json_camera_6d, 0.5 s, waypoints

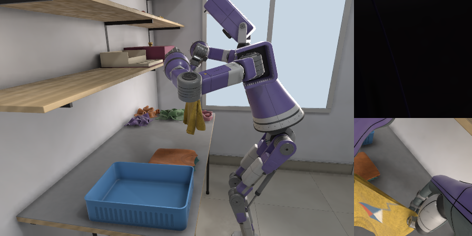R 72 -160 1299, 21 92 34, -96 25 -9, 3, tips 14 41 122, 20 59 125, 4 59 125, -12 54 122. L 98 -113 1155, 3 95 32, -99 8 -14, 2, tips 18 -41 123, 20 -59 125, 4 -57 125, -12 -53 122. Base. Camera 569, -3 -95 -32
{"right": {"position": [0.072, -0.160, 1.299], "rotation": [0.164, 0.308, -0.937, -0.965, 0.248, -0.088], "gripper": 0.003, "thumb": [0.014, 0.041, 0.122], "index": [0.020, 0.059, 0.125], "middle": [0.004, 0.059, 0.125], "ring": [-0.012, 0.054, 0.122]}, "left": {"position": [0.098, -0.113, 1.155], "rotation": [0.162, 0.312, -0.936, -0.986, 0.078, -0.144], "gripper": 0.002, "thumb": [0.018, -0.041, 0.123], "index": [0.020, -0.059, 0.125], "middle": [0.004, -0.057, 0.125], "ring": [-0.012, -0.053, 0.122]}, "base": [0.000, 0.000, 0.000]}

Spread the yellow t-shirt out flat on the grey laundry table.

{"right": {"position": [0.072, -0.160, 1.299], "rotation": [0.164, 0.309, -0.937, -0.965, 0.248, -0.087], "gripper": 0.000, "thumb": [0.017, 0.055, 0.117], "index": [0.020, 0.047, 0.121], "middle": [0.004, 0.054, 0.123], "ring": [-0.012, 0.055, 0.122]}, "left": {"position": [0.098, -0.113, 1.154], "rotation": [0.161, 0.313, -0.936, -0.986, 0.078, -0.144], "gripper": 0.000, "thumb": [0.017, -0.058, 0.116], "index": [0.020, -0.046, 0.120], "middle": [0.004, -0.054, 0.123], "ring": [-0.013, -0.053, 0.122]}, "base": [-0.014, 0.070, -0.071]}
